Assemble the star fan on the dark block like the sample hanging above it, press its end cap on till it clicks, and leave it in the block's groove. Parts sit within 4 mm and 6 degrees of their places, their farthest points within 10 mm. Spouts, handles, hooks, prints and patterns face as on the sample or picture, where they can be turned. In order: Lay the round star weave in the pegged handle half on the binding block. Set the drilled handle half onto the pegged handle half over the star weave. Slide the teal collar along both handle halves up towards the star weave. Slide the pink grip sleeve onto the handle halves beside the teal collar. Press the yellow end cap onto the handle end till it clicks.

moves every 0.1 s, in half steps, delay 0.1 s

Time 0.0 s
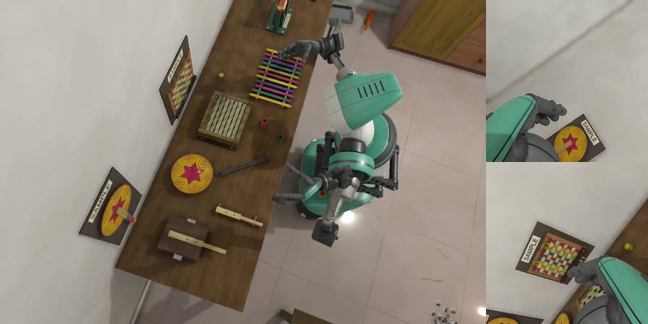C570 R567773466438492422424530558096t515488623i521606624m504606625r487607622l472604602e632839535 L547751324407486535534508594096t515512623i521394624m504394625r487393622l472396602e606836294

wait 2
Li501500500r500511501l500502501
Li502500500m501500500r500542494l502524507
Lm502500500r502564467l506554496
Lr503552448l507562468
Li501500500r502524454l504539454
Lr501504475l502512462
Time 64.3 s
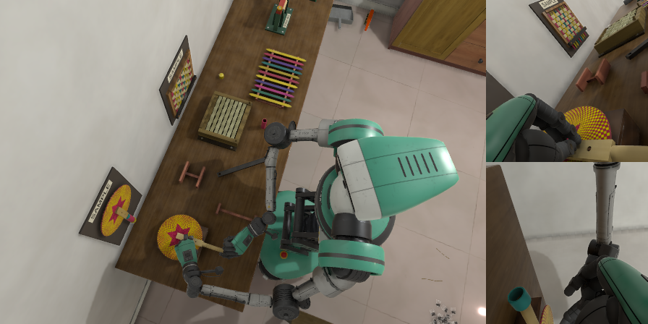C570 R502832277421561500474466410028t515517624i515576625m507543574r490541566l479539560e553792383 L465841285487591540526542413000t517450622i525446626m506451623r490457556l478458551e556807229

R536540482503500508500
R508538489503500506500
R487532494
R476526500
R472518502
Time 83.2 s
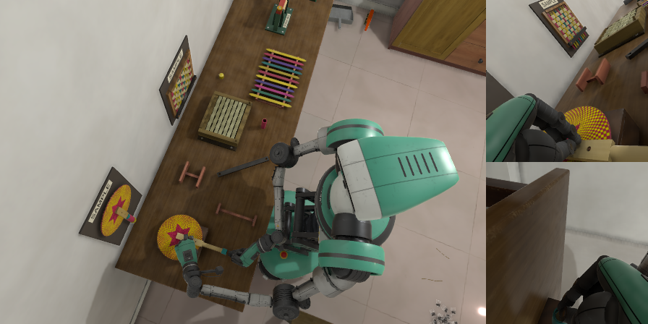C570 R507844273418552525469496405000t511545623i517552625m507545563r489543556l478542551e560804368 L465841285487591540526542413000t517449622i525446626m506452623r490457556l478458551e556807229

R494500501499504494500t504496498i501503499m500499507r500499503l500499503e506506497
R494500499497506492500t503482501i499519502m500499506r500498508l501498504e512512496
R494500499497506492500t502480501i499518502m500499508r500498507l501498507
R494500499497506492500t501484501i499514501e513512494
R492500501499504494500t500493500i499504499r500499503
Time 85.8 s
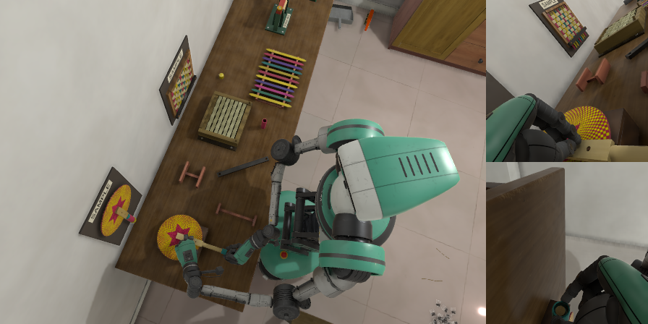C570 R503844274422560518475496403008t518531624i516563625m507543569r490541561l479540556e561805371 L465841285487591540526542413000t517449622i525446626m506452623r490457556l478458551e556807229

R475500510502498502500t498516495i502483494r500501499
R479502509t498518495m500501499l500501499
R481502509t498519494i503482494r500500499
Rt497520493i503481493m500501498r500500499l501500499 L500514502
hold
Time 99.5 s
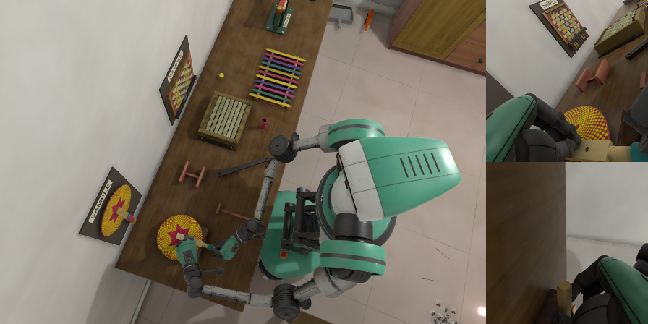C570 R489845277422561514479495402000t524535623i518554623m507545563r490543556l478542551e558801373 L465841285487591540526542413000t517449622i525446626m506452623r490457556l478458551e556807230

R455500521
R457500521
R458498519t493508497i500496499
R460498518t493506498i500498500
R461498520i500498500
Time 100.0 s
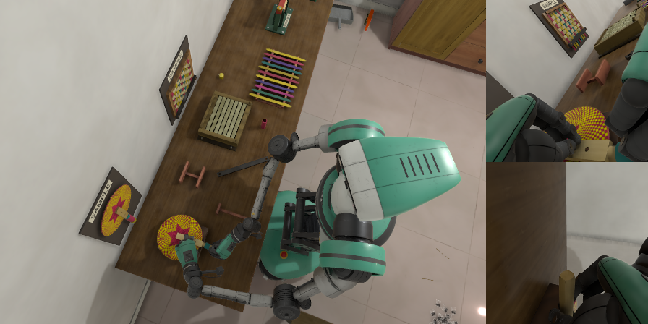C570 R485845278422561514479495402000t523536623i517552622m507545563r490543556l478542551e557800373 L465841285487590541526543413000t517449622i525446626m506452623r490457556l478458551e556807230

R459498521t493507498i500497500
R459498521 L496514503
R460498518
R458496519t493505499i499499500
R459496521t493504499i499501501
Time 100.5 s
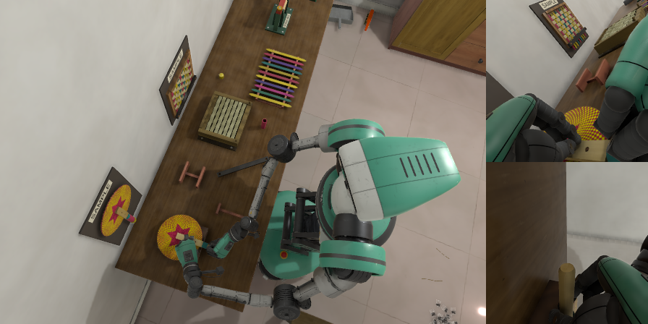C570 R483845279422561514479495402000t523536623i518552623m507545563r490543556l478542551e556799373 L465841285487591540526542413000t517449622i525446626m506452623r490457556l478458551e556807229

Rt493504499i499503501
R459500523t493503499i499504501m500500501r500499501
Ri499505502m500500502r500499502l501499501
Rt493504499i499503502
R467500519t493508498i499499501 L496516501
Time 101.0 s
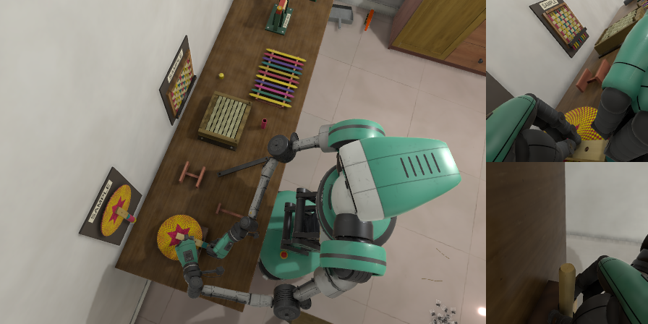C570 R483845279422562513479495402000t523534623i518551621m507545564r490542557l478541552e556799373 L465841285487590540526543413000t517449622i525446626m506452623r490457556l478458551e556807230

R474500518t493510497i499498500m500500499r500500499l500501500
R482500515r500501499l500501499
R489500510t494508498i500499500
R495498507t494505498i500500501m500500499r500501499
R501498504t494503499i499501500
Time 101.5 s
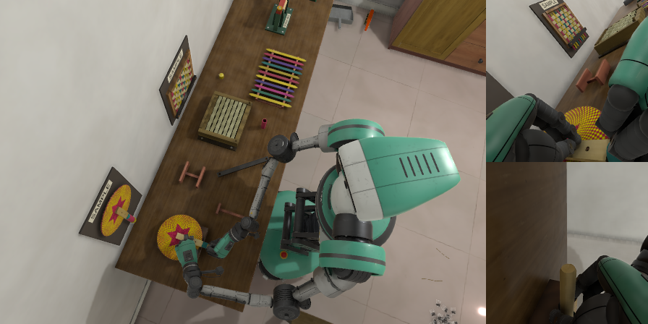C570 R484845279422561515478496402000t522536623i517552623m507545564r490543557l478542552e557800373 L465841285487591541526542413000t517449622i525446626m506452623r490457556l478458551e556807229

R502496502t494501500i499502501m500500501r500499500
Rt496499500i499502500m500500502r500499502l501499502 L500512502
Rt497498501m500499504r500499503l501499503
Ri500502500m500499504r500499504
Rt497499500m500499504r500499504l500499503
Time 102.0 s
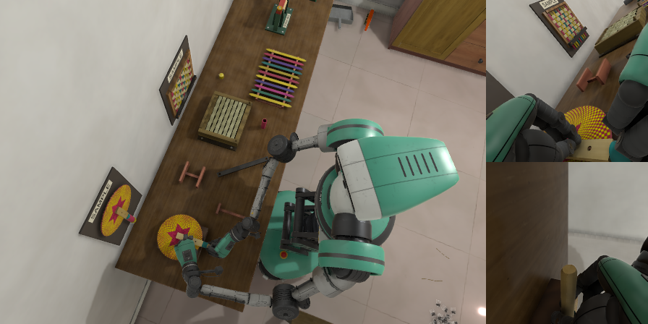C570 R484845280422561516477496403001t519535624i516557624m507544565r490542558l479541553e557800373 L465841285487591540526542413000t517449622i525446626m506452623r490457556l478458551e556807230

Ri500499500
Rt498500500i500499500r500500501l500500501
R502498498t500501500m500500499r500500499l500501499
R504500497t500501500i500500499m500500498r500500498 L502510500
R506500497t499500500i500501500
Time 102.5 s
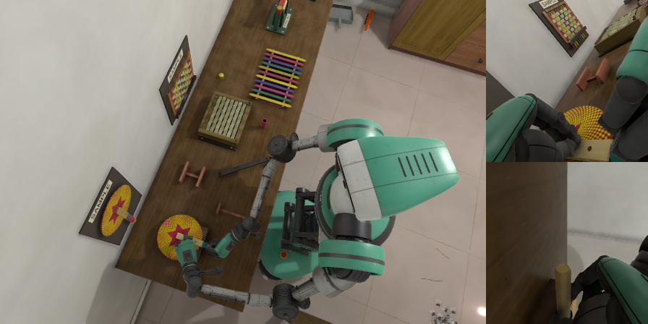C570 R484845279422560516477496403004t520532625i516559625m507543569r490541561l478540555e557800373 L465841285487591540526542413000t517449622i525446626m506452623r490457556l478458551e556807230

R508496499t500499500i500502500
R514484498t500498499i500503500e495492507
R517470495t498493499i499508500m500500502r500500501l501499501e491488509
R523454494t496487499i499514500m500500504r500500502l500500502
R525444494t496487500i499513501m499500505r500501503l500500502
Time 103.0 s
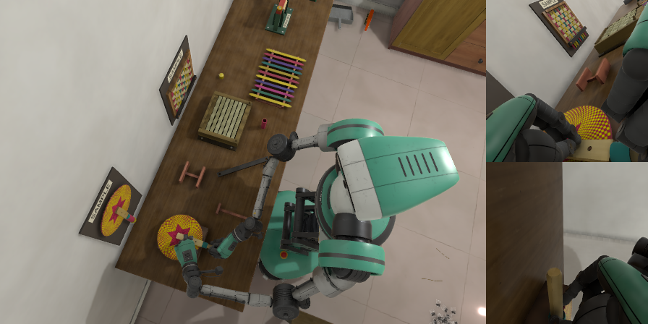C570 R487841279422560515478496403009t520529624i516563625m507543568r490541560l478541555e557799374 L465842285487591540526542413000t517449622i525446626m506452623r490457556l478458551e556807230

R521436495t497492500m499500504r500500503l500500502 L502512500
R518440497i500504500m500500503
R512452498r500500502l500500501
R508470497i500501500r500500502l500500501
R504486497
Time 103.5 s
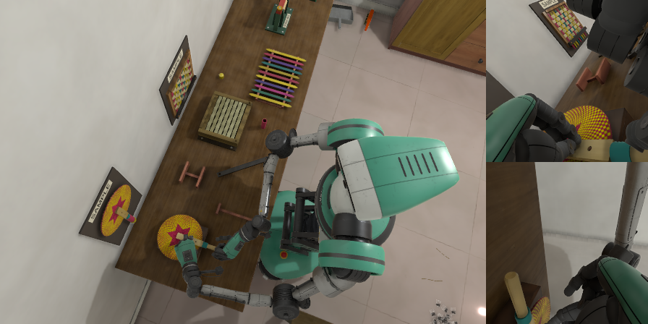C570 R493828278422560515478496403028t516517624i515576625m506543573r490541564l478540557e554796376 L465842285487591540526542413000t517449622i525446626m506452623r490457556l478458551e556807230

Rr500499501
Rl500499501
Rr500499501
R499498506498500498500t499499500i500501500
R499488522490500498500l501500501
R501478544481502497500e513502559
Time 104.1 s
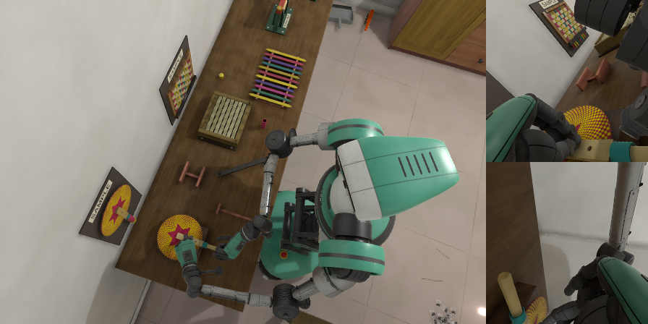C570 R493825278422561515477495403028t515517624i515577625m507543574r490540566l478539559e554795377 L465842285487591540526542413000t517449622i525446626m506452623r490457556l478458551e556807230

R496474567469502495500e527504585 L502510502
R493476584458502492500e544510600
R492480590452504489500 L502512502
R493484586448504488500
R494486580447504484500
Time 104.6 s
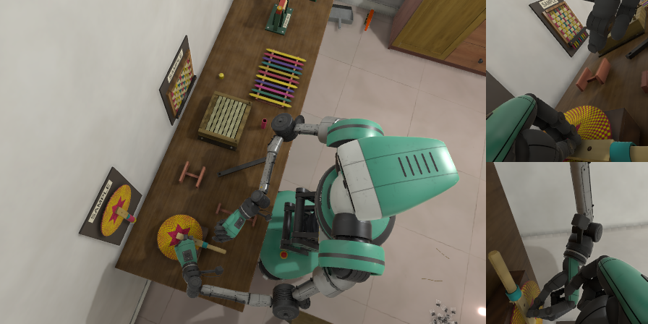C570 R493819295426567497475468409029t515516624i515578625m507543574r490540566l479539560e563797398 L465842285487591540526542413000t517449622i525446626m506452623r490457556l478458551e556807230

R496490576447506482500
R497494573446508480500
R499496569448508478500
R500496567450508475500
R502498566452510475500
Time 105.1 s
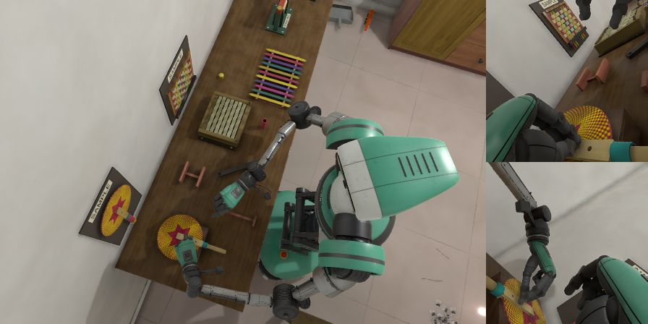C570 R493816314437570467462435435029t515516624i515578625m507543574r490540566l479539560e582801414 L465842285487591540526542413000t517449622i525446626m506452623r490457556l478458551e556807230

R506500566453512473500
R508500566455512471500
R508500566455514469500
R510502567456516466500
R513502569458518466500
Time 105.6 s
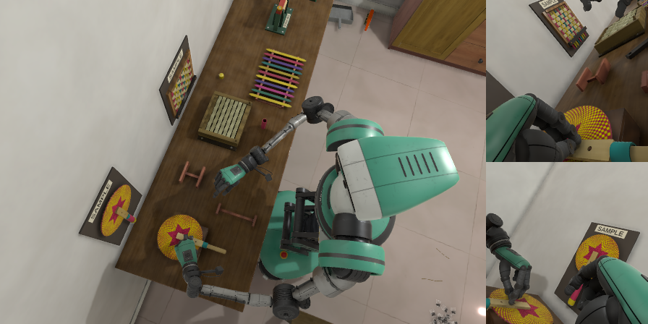C570 R495815331449565443438427471029t515516624i515578625m507543574r490540566l479539560e597803421 L465842285487591540526542413000t517449622i525446626m506452623r490457556l478458551e556807230

R515502571462520465500
R519504572464524463500
R524504575466526463500
R531506580468530464500
R535506584472534466500
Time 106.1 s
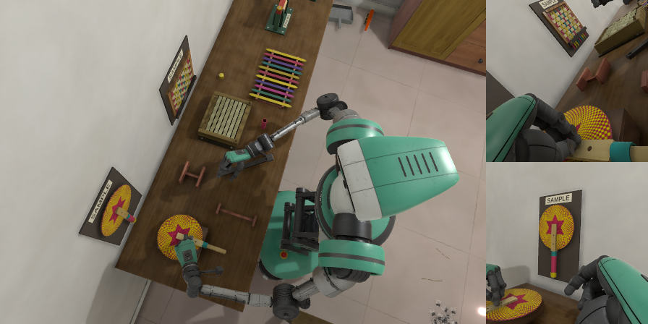C570 R500816349457557430416447509029t515516624i515578625m507543574r490540566l479539560e613801425 L465842285487591540526542413000t517449622i525446626m506452623r490457556l478458551e556807230

R540508589474536466500
R545508594477538467500e591488488
R552510599480540473500e596484481
R558512600484540476500
R562514600489538479500
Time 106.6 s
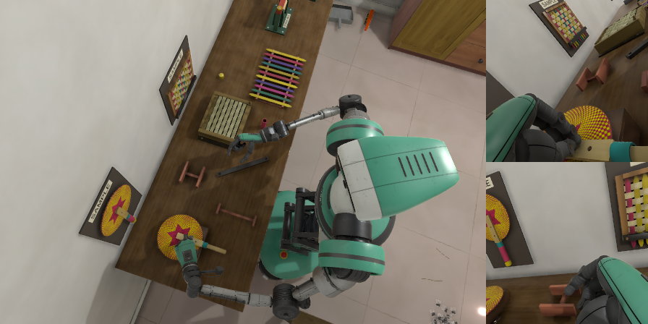C570 R512817374450554432414479546029t515516624i515578625m507543574r490540566l479539560e637799423 L465842285487591540526542413000t517449622i525446626m506452623r490457556l478458551e556807230

R566514599491534483500
R568518599492530487500
R570520596495528491500
R572522596497524492500
R571524590497518494500
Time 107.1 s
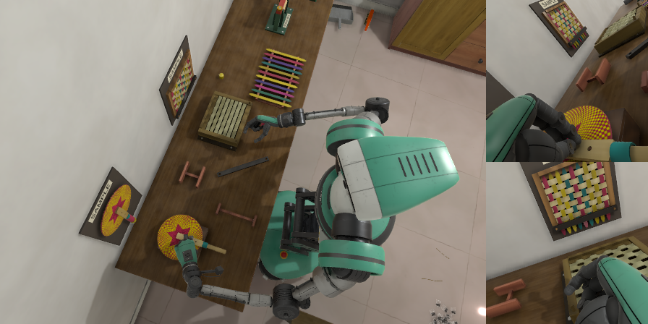C570 R529821400439556444430495571029t515516624i515578625m507543574r490540566l479539560e660789415 L465842285487591540526542413000t517449622i525446626m506452623r490457556l478458551e556807230

R565524581499514496500e546442483
R560524572500512498500e538472468
R559526568500510498500e532496457
R559532570500510498500e531512449
R557536566500508498500e522542434
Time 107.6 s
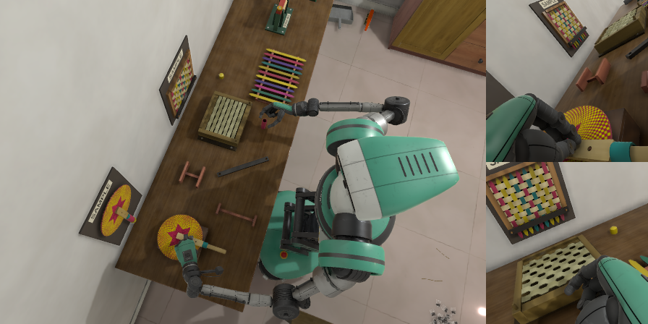C570 R546827421434557451439499579029t515516624i515578625m507543574r490540566l479539560e672778408 L465842285487591540526542413000t517449622i525446626m506452623r490457556l478458551e556807230

R544548552500508500500e503570429
R528554534498506500500e490578435
R504550512e481564456
R487534496500502498500e482546472
R487516492
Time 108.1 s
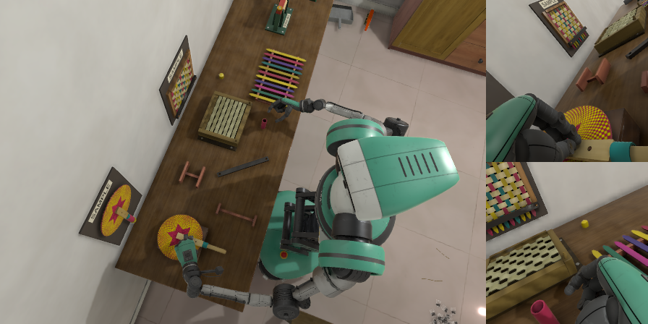C570 R556839433431557454444500583029t515516624i515578625m507543574r490540566l479539560e672793392 L465842285487591540526542413000t517449622i525446626m506452623r490457556l478458551e556807230

R495506497
hold
hold
R487510494
R476520488
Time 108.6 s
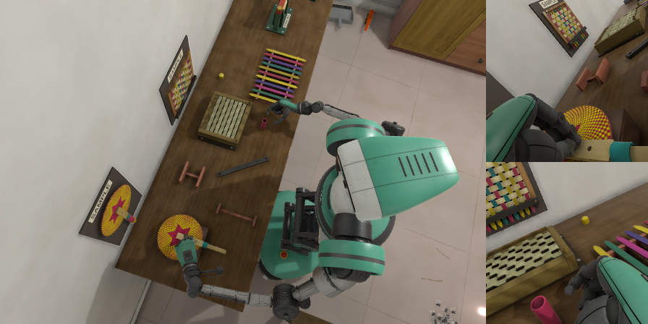C570 R554842432432557455445500583029t515516624i515578625m507543574r490540566l479539560e671796391 L465842285487591540526542413000t517449622i525446626m506452622r490457556l478458551e556807230

R471526484
R473524484502502500500
R475520484
R480514487
R489510494500500500500
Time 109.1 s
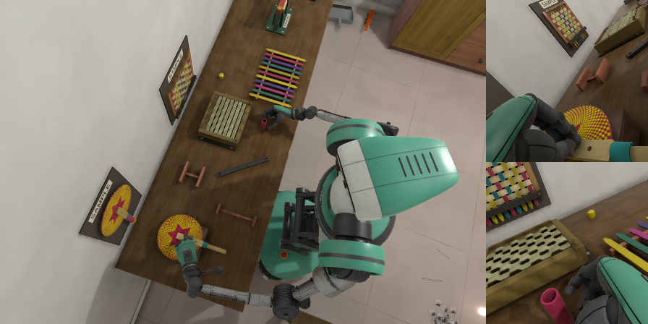C570 R548848428431557455445500584029t515516624i515578625m507543574r490540566l479539560e667800392 L465842285487591540526542413000t517449622i525446626m506452623r490457556l478458551e556807230

hold
hold
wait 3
R500498500
hold
hold
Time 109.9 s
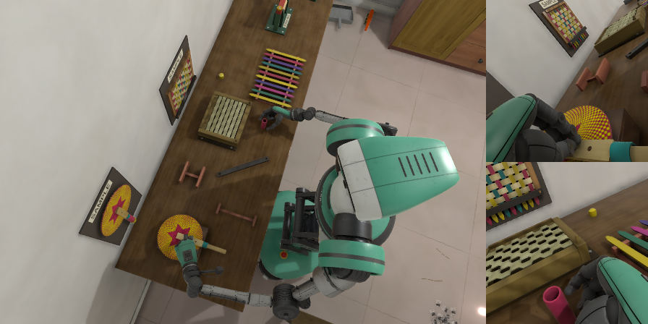C570 R547848428431557455445500584029t515516624i515578625m507543574r490540566l479539560e667801392 L465842285487591540526542413000t517449622i525446626m506452622r490457556l478458551e556807230

hold
Rt500505500i500495500
hold
Ri500495500
Rt500504500i500495500
Ri500495500
Rt500503500i500495500
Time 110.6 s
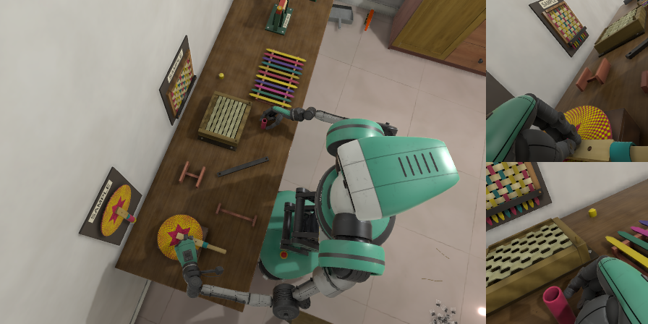C570 R547848428431557455445500584022t515521624i515572625m507543574r490540566l479539560e667801392 L465842285487591540526542413000t517449622i525446626m506452622r490457556l478458551e556807230

Rt500503500i500495500
Rt500503500i500495500
Rt500503500i500495500
Rt500504500i500495500
Rt500504500i500494500
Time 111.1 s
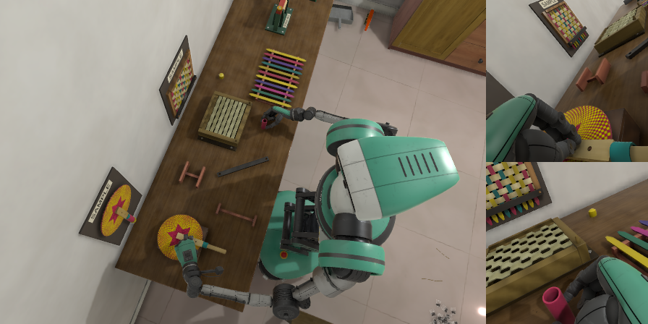C570 R547848428431557455445500584014t515525624i515564626m507543574r490540566l479539560e667801392 L465842285487591540526542413000t517449622i525446626m506452622r490457556l478458551e556807230

Rt500501500i500496500
Rt501510497i502489496m499500499r500500498l500500499
Rt502522493i504479491m500500497r500500497l500500497
Rt503531488i505472486
Ri505473487m500500497r500500497
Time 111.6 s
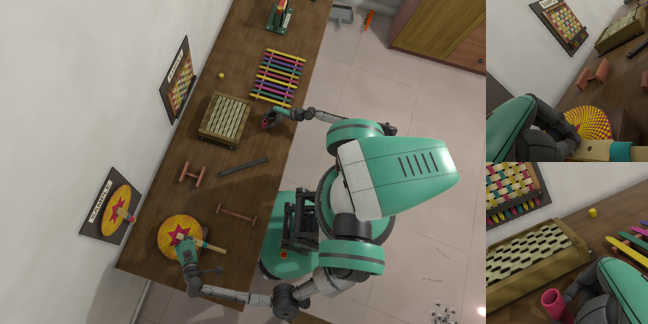C570 R547848428431557455445500584010t515527624i516560625m506543573r490540565l479540559e667801392 L465842285487591540526542413000t517449622i525446626m506452622r490457556l478458551e556807230

Rt503531488i504472487m500500497r500500497l501501498
Rt504530489i504472487m500500497l501501498
Rm500500497r500500497l501501498
Rm500500497r500500497l500500498
hold
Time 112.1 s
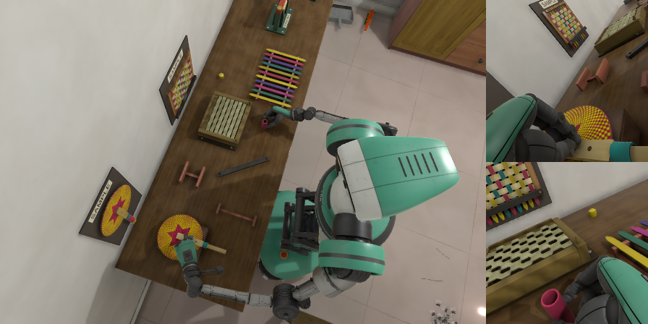C570 R547848428431557455445500584009t514528624i516560625m507543568r491540561l479540555e667801392 L465842285487591540526542413000t517449622i525446626m506452622r490457556l478458551e556807230

R500490500m500500497r499501497l500500498
R500470500
R492458485504492499500
R477454459510480498500m500501498r500501499l500501498
R467462428516470498500
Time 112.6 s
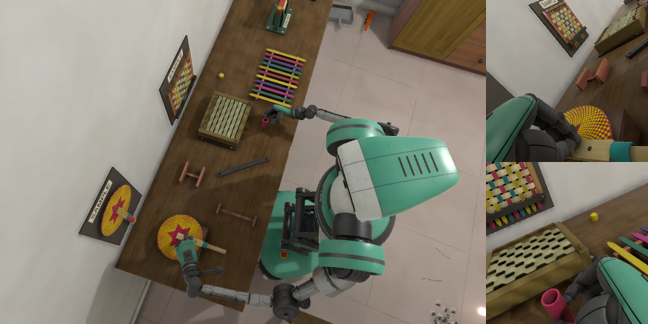C570 R547843427432558455444499583009t515528624i516560625m507544564r490541557l479541552e668800392 L465842285487591540526542413000t517449622i525446626m506452623r490457556l478458551e556807230

R459474405520464499500
R455482392520460501500t505530489r500501499
R456486385520460501500
R458488385521460505500
R460488385521458507500
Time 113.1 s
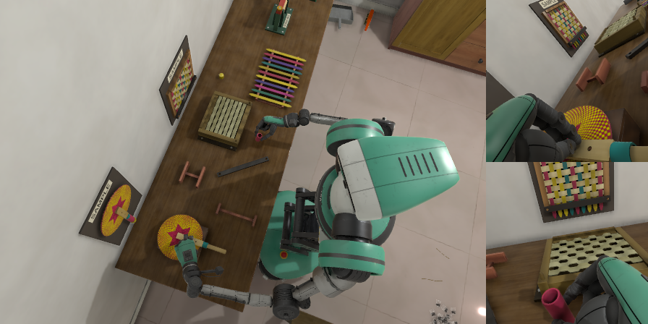C570 R537837402449567447421487560009t516528624i516560625m507545563r490542556l478542551e664801397 L465842285487591540526542413000t517449622i525446626m506452622r490457556l478458551e556807230

R462488382524456510500
R464490382524456512500
R467490382527456516500
R469490381527458518500
R471490379527458520500
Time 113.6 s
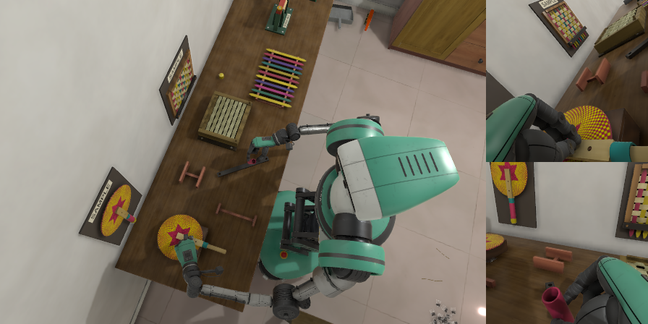C570 R528834371463575446407469521009t517528624i516560625m507545563r490542556l478542551e652806404 L465842285487591540526542413000t517449622i525446626m506452622r490457556l478458551e556807230

R473492379530458522500
R475492378530458526500
R477490378530460526500
R481490377533462527500t502530488r499501500
R483490375533466527500
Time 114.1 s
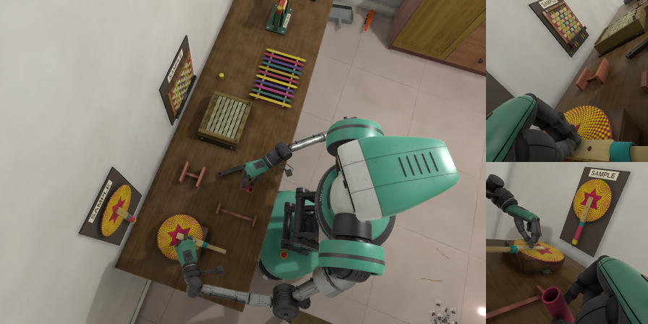C570 R522832339466582454416451476009t517528624i516560625m507545563r490542556l478542551e634816405 L465842285487591540526542413000t517449622i525446626m506452622r490457556l478458551e556807230

R485492375533468527500
R489492374533470527500e433534433
R491492374533472527500
R494492371535474527500
R497496373534478525500
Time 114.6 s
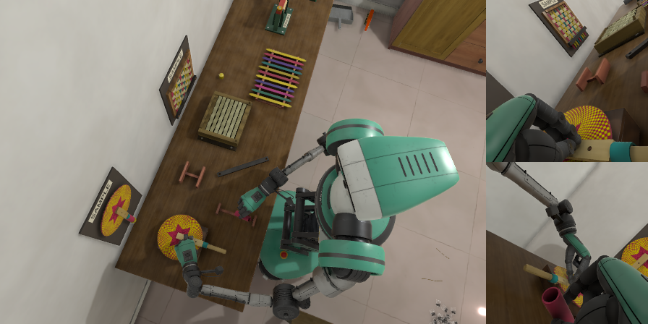C570 R518830307456584469441447439009t516528624i516560625m507545563r489543556l478542551e615825390 L465842285487591540526542413000t517449622i525446626m506452622r490457556l478458551e556807230

R497500373534480525500e427506432
R498506381532482523500e428498438
R496514397530484522500e444494436
R494518420525486516500
R490522447520490513500
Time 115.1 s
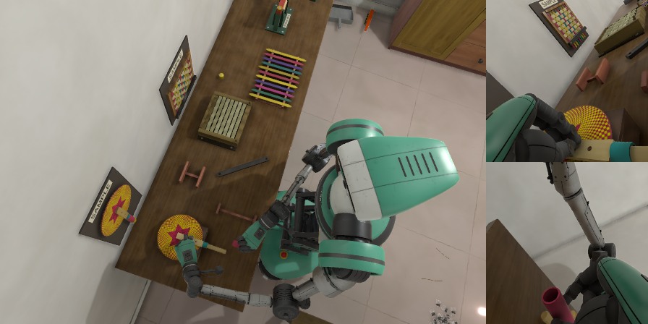C570 R517831277442580486464459416009t516528624i516560625m507545563r489543556l478542551e598826371 L465842285487591540526542413000t517449622i525446626m506452622r490457556l478458551e556807229

R489520471511494508500
R494510489505498503500
R498502498t501530488
hold
hold
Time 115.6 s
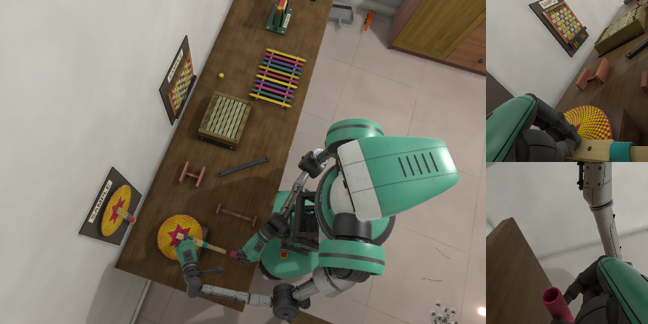C570 R515834270437577491471466411009t516528624i516560625m507545563r489543556l478542551e595825366 L465842285487591540526542413000t517449622i525446626m506452622r490457556l478458551e556807230

R496520501500498500500
R494538503
R492548503500496500500
R488544504
R483528507
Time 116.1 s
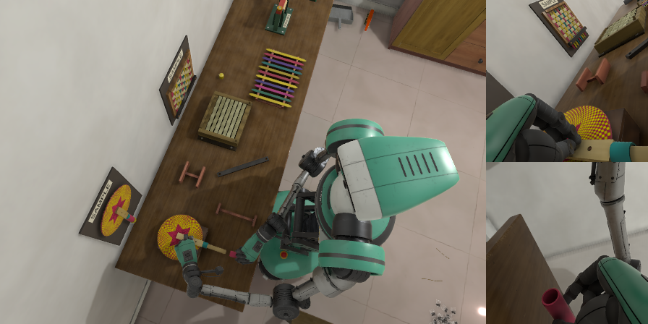C570 R515840270437577490472466410009t515529624i516560625m507545563r489543556l478542551e595825367 L465842285487591540526542413000t517449622i525446626m506452622r490457556l478458551e556807230

R481510507
R481502505
R481500505
R483500505
R483500507500500502500
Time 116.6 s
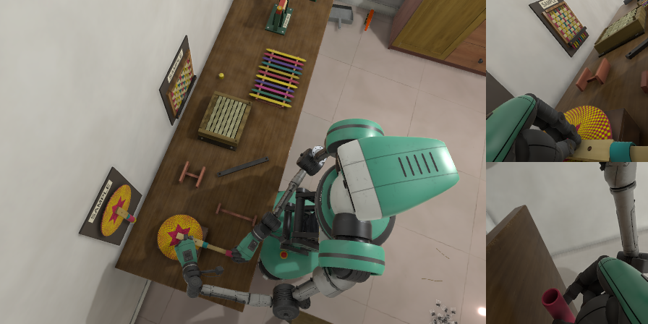C570 R510844272437577490473466410009t515529624i516560625m507545563r489543556l478542551e592825368 L465842285487591540526542413000t517449622i525446626m506452622r490457556l478458551e556807230

R483500507
R484502504
R488502504
hold
hold
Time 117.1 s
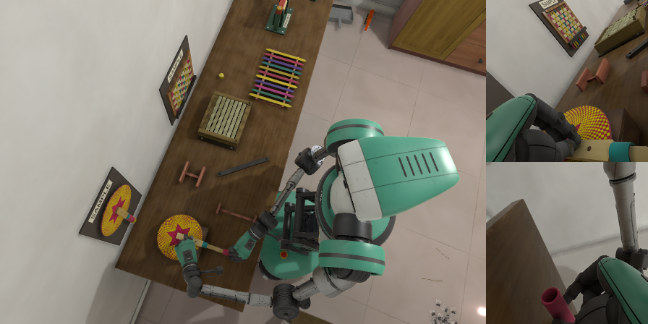C570 R507844273436576490473465410009t515529624i516560625m507545563r489543556l478542551e591824369 L465842285487591540526542413000t517449622i525446626m506452623r490457556l478458551e556807230

hold
R484500504
R475500508
R467500511
R467502511
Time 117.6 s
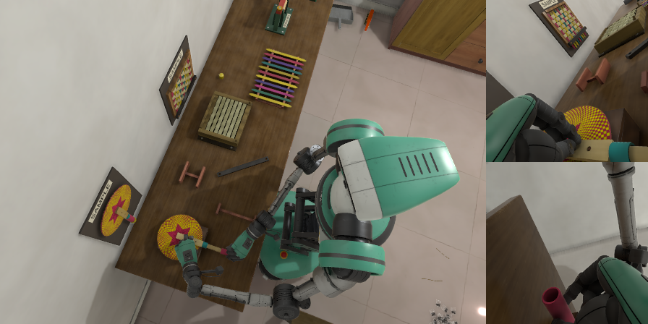C570 R505844273436576490473465410009t516529624i516560625m507545563r489543556l478542551e589824369 L465842285487591540526542413000t517449622i525446626m506452623r490457556l478458551e556807230

R467502511
R467502511
R468502513
R468502513
R467502511
